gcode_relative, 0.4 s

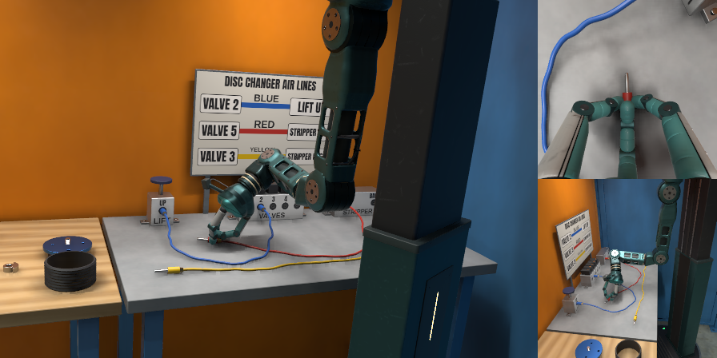R 411 17 863, 33 21 -92, 14 -97 -18, 11, tips 0 -14 152, 13 8 153, 10 -6 134. Base. Camera -529 927 1356, 63 -74 -24, -74 -66 8

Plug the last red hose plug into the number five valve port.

G91 G1 X-0.1 Y0.0 Z3.4 A0.0 B0.0 C0.0 S0.0
